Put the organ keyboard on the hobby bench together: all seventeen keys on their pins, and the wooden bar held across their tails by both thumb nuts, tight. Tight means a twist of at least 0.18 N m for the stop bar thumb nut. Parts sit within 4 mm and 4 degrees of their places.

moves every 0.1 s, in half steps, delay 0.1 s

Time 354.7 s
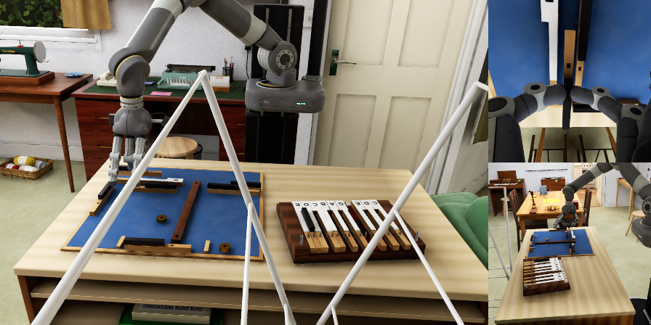C525 R429618509500600494497494400005t500483658i530611668m500511661r470611668e465500591

hold
R505492498500502500500i500510491r500510491
R513482495500504500500
R532468486500510500500i500510492r500510492
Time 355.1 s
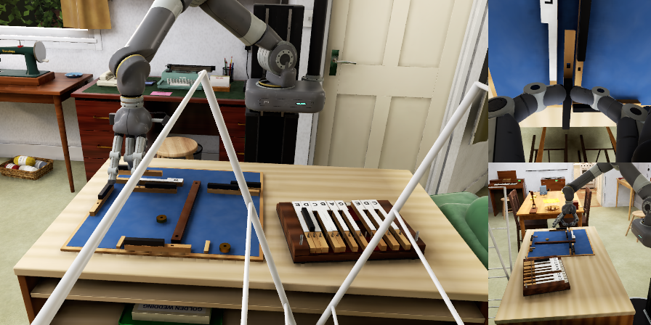C525 R430617509500600494496494400005t500483658i530619662m500511661r470619662e465500591

R554460476503516499500
R576472468503522499500e534474482
R589488463500526500500e535478476
R594496461500528500500e540482470
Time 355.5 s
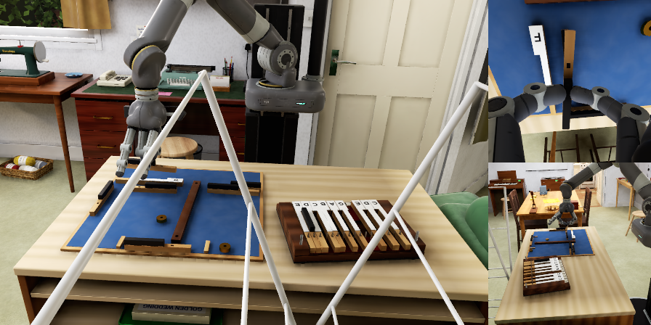C525 R443611503499600495481495402005t500483658i530626655m500511661r470626655e471494588

R597500458501530498500e540486465
R599500459501530498500e540488463
R597498458500528500500e542490464
R597500460500528500500
